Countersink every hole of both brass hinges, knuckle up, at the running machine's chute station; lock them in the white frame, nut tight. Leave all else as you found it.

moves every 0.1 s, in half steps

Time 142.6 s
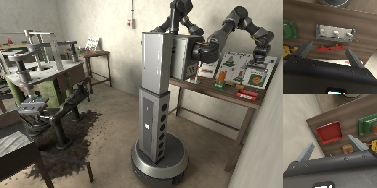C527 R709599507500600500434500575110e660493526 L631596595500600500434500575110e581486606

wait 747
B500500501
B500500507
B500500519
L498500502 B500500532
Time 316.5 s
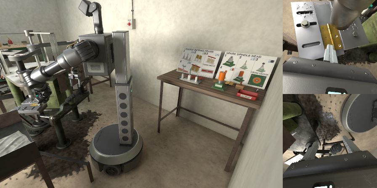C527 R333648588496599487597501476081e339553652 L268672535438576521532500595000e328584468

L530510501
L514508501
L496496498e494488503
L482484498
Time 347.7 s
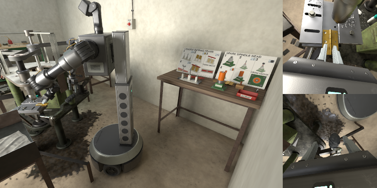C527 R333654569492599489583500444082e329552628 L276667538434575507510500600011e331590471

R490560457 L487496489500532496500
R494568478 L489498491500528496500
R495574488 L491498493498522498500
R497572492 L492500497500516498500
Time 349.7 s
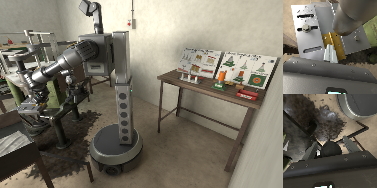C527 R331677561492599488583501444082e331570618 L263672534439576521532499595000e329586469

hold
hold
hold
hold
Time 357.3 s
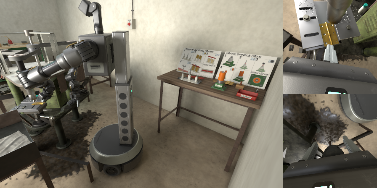C527 R332690567491599488583500444082e338583626 L277662535439577521532500595000e328582460

R496444474 L490534501
R496458478e482470480 L480532500
R496466480 L470520499
R497478486 L460510498
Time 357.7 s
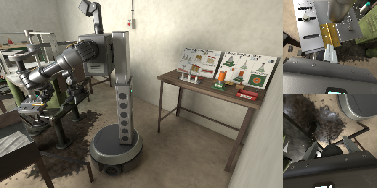C527 R331680563491599488583501444082e334577623 L274668535439577521532500595000e329584463

R497484488 L458510498
R497490492 L468512499
L484514500
R500498498 L496518498
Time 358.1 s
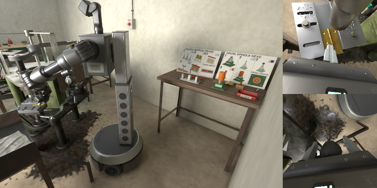C527 R331677561492599488583500444082e333575622 L267670535439577521532500595000e328584466

L498518498
hold
L498506500
L488506499
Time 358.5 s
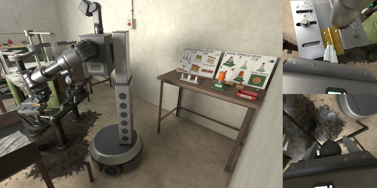C527 R331677561492599488583501444082e333575621 L267672535439576521532500595000e329585467

L476506498
L466506497
L464506497
L466506497
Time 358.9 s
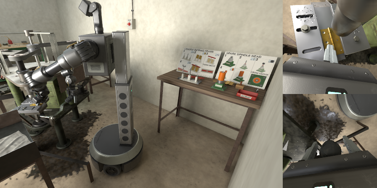C527 R331677561492599488583501444082e333575621 L261672535439577521532500595000e328585471

L470506499
L482506500
L492506501
hold
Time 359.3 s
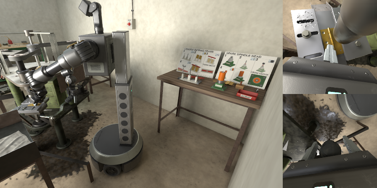C527 R331677561492599488583501444082e333575621 L258672534439577521532500595000e328585473

hold
hold
hold
hold
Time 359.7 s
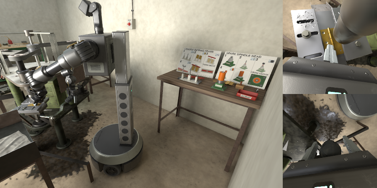C527 R331677561492599488583501444082e333575621 L258672534439577521532500595000e328585473

hold
hold
hold
hold
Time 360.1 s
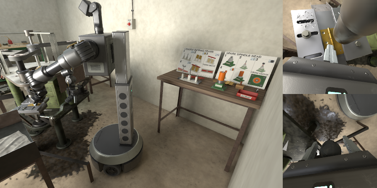C527 R331677561492599488583501444082e333575621 L258672534439577521532500595000e328585473

hold
hold
hold
hold
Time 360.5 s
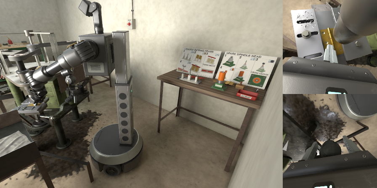C527 R331677561492599488583501444082e333575621 L258672534439577521532500595000e328585473

L498494500
L502484500
L516482500
L540486500
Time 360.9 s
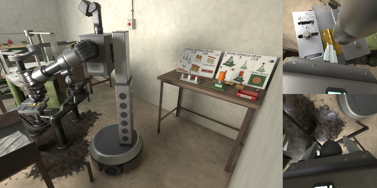C527 R330677561492599488583500444082e333575621 L258670534439577521532500595000e328584471

L562490502
L572492501
L573494503
L560492502
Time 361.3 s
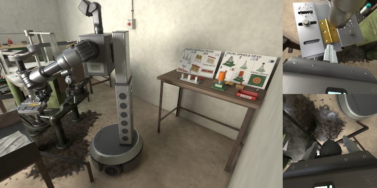C527 R330677561492599488583500444082e333575621 L272668535439577521532500595000e328584464

L540478502
L524466502
L508470499
hold
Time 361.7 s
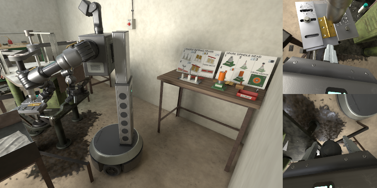C527 R330677561492599488583500444082e333575621 L278663535439577521532500595000e328583460

hold
hold
hold
hold
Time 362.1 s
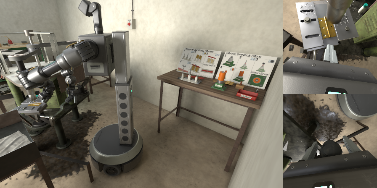C527 R330677561492599488583500444082e333575621 L277662535439577521532500595000e328582460

hold
hold
hold
hold
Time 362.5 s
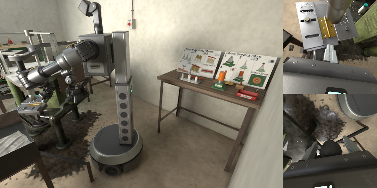C527 R330677561492599488583500444082e333575621 L277663535439577521532500595000e328582460

hold
hold
hold
hold
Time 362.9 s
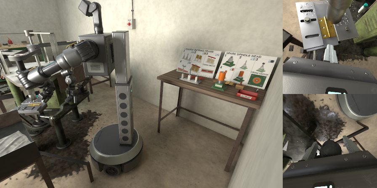C527 R330677561492599488583500444082e333575621 L277663535439577521532500595000e328582460

hold
R503512508
R504526516
R504544524
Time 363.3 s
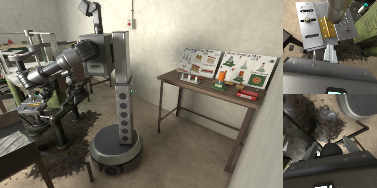C527 R331679562492599488583500444082e334577622 L278662535439577521532500595000e328582460

R505560532
R507574533
R507578531e523544510
R504576526
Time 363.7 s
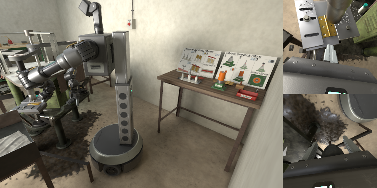C527 R332690567492599489583500444082e338584625 L278662535439577521532500595000e328582460

R504570520
R503564514
R503560512
R501546508
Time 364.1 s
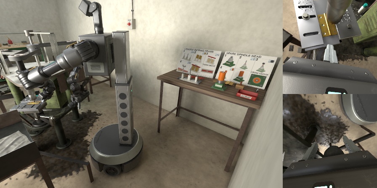C527 R332702570492599488583500444082e341590625 L278662535439577521532500595000e328582460

R500530504
R500522502
R500520502
R500522502
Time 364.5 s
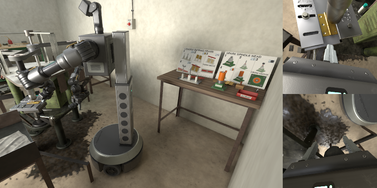C527 R332705571491599488583500444082e343593624 L278662535439577521532500595000e328582460

R500522500
R500522500
R500522500
R502524500
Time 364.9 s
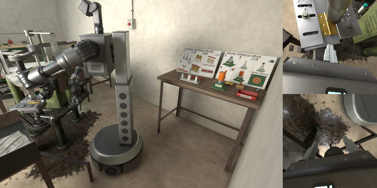C527 R332707571491599488583500444082e343594624 L278662535439577521532500595000e328582460

R500526502
R500526502e504512482
R500528502
hold
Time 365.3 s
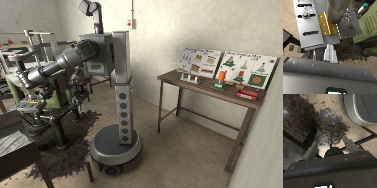C527 R332709571491599488583500444082e344595623 L278662535439577521532500595000e328582460

hold
hold
hold
hold
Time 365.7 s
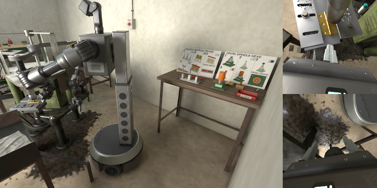C527 R332709571491599487583500444082e344595623 L278662535439577521532500595000e328582460

hold
hold
hold
R502508500
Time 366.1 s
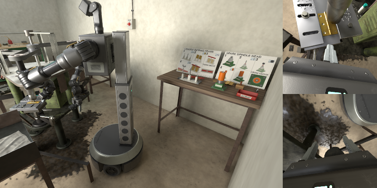C527 R332709571491599487583500444082e344595623 L278662535439577521532500595000e328582460

R502498500
R500486498
R500472496
R499452492
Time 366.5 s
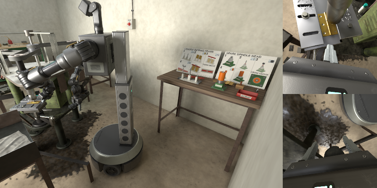C527 R332705571491599488583500444082e343592624 L278662535439577521532500595000e328582460

R499436486e474458504
R496430482
R496430478 L500504500
R496438476 L494518501
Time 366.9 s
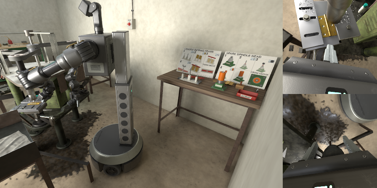C527 R332690567491599488583501444082e338584626 L278662535439577521532500595000e328583460

R496444474 L488534501
R496456478 L474532501
R496466480e486474481 L460516500
R497478486 L442506500
